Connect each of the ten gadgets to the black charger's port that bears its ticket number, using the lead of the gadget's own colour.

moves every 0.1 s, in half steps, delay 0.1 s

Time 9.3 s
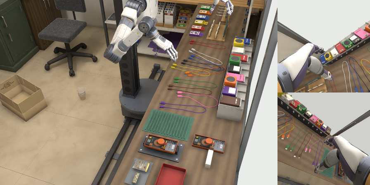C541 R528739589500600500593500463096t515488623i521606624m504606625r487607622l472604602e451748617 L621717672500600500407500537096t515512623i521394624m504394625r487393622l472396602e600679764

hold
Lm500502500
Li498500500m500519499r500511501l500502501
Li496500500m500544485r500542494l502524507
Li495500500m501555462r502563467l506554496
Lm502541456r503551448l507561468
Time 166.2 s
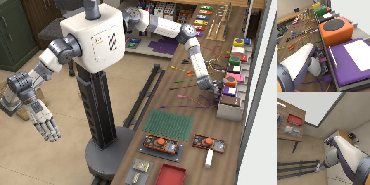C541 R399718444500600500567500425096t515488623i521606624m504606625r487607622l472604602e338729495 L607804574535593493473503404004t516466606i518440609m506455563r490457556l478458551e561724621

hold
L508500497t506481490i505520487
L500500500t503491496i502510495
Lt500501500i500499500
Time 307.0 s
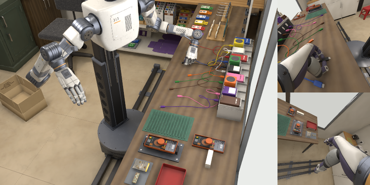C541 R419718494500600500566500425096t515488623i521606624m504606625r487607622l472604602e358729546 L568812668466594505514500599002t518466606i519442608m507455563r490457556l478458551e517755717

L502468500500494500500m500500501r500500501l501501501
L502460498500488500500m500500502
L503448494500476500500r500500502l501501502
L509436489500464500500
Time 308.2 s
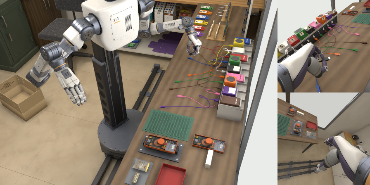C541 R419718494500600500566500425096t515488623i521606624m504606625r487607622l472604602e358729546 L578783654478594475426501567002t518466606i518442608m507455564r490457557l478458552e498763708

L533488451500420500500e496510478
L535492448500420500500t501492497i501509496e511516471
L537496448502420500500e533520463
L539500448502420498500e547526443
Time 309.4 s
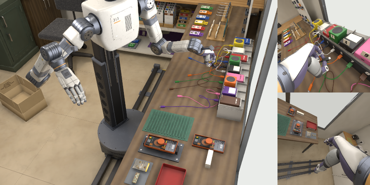C541 R419718494500600500566500425096t515488623i521606624m504606625r487607622l472604602e358729546 L606784622527595483442502419002t519466607i519443609m507455563r490458556l478458551e525771665

L534514477500468500500i501508495r500499500
L527512485500478500500t501495498i501506497
L516508494t500497498i500504497
Lm500500501r500500501l501500501
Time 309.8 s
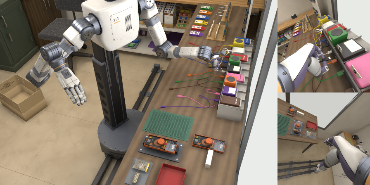C541 R419718494500600500566500425096t515488623i521606624m504606625r487607622l472604602e358729546 L613787616531595491466502406002t519467607i519443608m507455563r490457556l478458551e531768650

Lr500501501
Lt500497499m500500502
hold
hold
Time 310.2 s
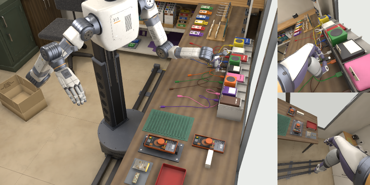C541 R419718494500600500566500425096t515488623i521606624m504606625r487607622l472604602e358729546 L614787616531595492467502406002t519466606i518443608m507455564r490458557l479458552e532767650

L510500497500500498500t500495498i501505497
L519500492502502496500m500500499
L525500490502502496500m500500498r499499499
L523500490502502496500i501506497l500500499
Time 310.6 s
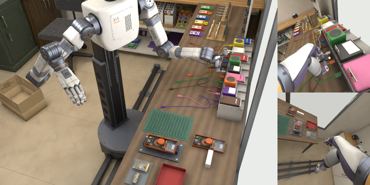C541 R419718494500600500566500425096t515488623i521606624m504606625r487607622l472604602e358729546 L616787615532594492466503406002t519467606i518443608m507455565r490458557l479458552e533767649

L521500492
L516500494
L512498497
L508498497
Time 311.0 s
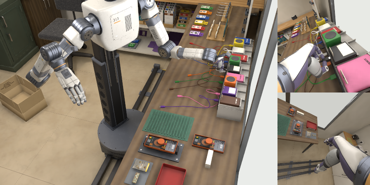C541 R419718494500600500566500425096t515488623i521606624m504606625r487607622l472604602e358729546 L620788614534594492465505406002t519467606i518443608m507455563r490457556l478458551e535765647

L506500497
L504502500
L506500499
L506500497
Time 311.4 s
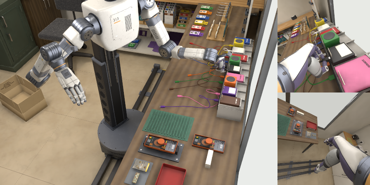C541 R419718494500600500566500425096t515488623i521606624m504606625r487607622l472604602e358729546 L622787613534594492465505406002t519467606i518443608m507455563r489457556l478458551e536765647

Lt501494498r500500499
Lt502493497i502507496
Lt502492497i502508496
Lt502491496i502509495
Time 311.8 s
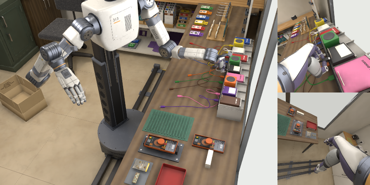C541 R418718494500600500566500425096t515488623i521606624m504606625r487607622l472604602e358729546 L622787613534594492466505406002t518466606i519443608m507455563r490457556l478458551e537765647

Lt502490496i501511494
Lt502489495i501512493
hold
hold
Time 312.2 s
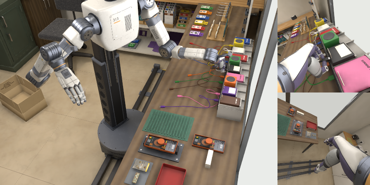C541 R418718494500600500566500425096t515488623i521606624m504606625r487607622l472604602e358729546 L622787613534594492466505406002t518466606i518443608m507455563r490457556l478458551e537765647

hold
hold
hold
L504500498498498502500t502486493i503513492
L504500498494494505500t503479488i504520486r500500501l500500501
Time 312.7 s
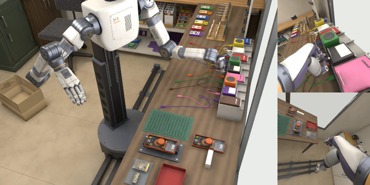C541 R418718494500600500566500425096t515488623i521606624m504606625r487607622l472604602e358729546 L622787613534594492466504406002t518466606i518443608m507455563r490457556l478458551e537765647

L504498498493492507500t504476485i506522483
L504500498495492507500
L504500498496494504500r500500499
L506500497498496502500l500500499
